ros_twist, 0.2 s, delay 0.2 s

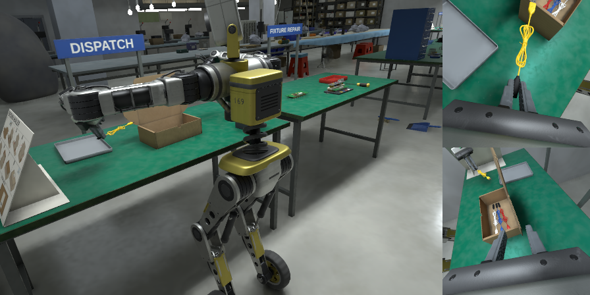R 577 -215 231, 12 76 -64, 99 -16 0, 40. L 439 386 139, 20 -43 -88, -91 -42 0, 12. Base. Camera -732 777 552, 68 -61 -40, -68 -73 -4

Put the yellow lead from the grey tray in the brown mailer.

right_twist: {linear: {x: 0.000, y: 0.000, z: 0.000}, angular: {x: 0.00, y: 0.00, z: 0.00}}
right_gripper: {position: 0.040}
left_twist: {linear: {x: 0.058, y: -0.218, z: 0.017}, angular: {x: 0.01, y: 0.01, z: -0.29}}
left_gripper: {position: 0.000}
cmd_vel: {linear: {x: 0.000, y: 0.000}, angular: {z: 0.00}}
